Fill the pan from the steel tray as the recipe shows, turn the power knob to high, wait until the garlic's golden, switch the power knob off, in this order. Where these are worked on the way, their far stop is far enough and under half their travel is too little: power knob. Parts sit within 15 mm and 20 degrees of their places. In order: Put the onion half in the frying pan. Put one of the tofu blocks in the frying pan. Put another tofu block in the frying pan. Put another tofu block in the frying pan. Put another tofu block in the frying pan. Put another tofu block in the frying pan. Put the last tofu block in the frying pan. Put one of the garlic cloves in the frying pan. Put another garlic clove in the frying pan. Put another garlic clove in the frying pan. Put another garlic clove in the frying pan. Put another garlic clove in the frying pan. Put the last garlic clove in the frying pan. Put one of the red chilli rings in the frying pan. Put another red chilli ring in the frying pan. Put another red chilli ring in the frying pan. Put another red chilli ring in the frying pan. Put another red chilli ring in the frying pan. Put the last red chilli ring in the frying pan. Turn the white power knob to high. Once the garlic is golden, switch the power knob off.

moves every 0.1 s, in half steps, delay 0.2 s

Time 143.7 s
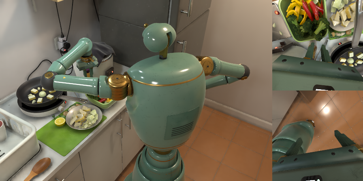C537 R599787567500600500592500540110e661696559 L437706556499600500412499452024e402665494

L603522544
L598530547500504498500
L591536552
L585546555502502498500
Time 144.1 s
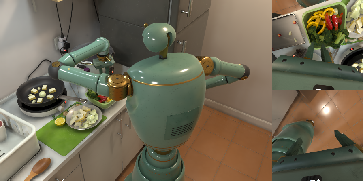C537 R599787567500600500592500540110e661696559 L459709564499600499412499453024e407664515

L580554559502502498500
L572560559502504498500
L560564556
L545560547
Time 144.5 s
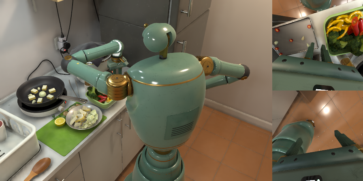C537 R599787567500600500592500540110e661696559 L477719575499600499411499455024e417668535

L534554540502502498500
L522544528
L514532516
L507516507
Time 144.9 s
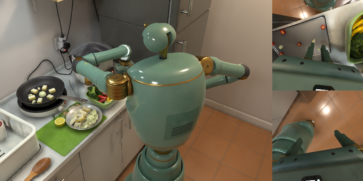C537 R599787568500600500592500540110e661696559 L487732585500600499410499456024e427678545

hold
hold
hold
hold
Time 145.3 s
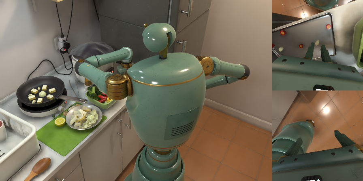C537 R599787567500600500592500540110e661696559 L489736587500600500410500457024e429681546

L498508502500512500500
L498514502500522500500
L498518502500524500500
L500518502500524500500
L500524502500516500500
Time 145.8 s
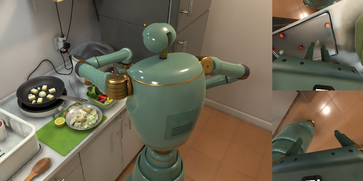C537 R599787568500600500592500540110e661696559 L489738587500600500406500466024e429683546

L500530500
L500526498
L500516500
hold
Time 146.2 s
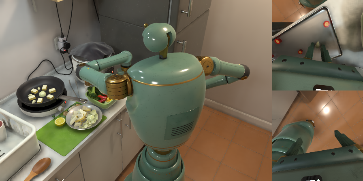C537 R599787568500600500592500540110e661696559 L489744588500600499403500475024e430688545

hold
hold
L500500498502500500487
hold
hold
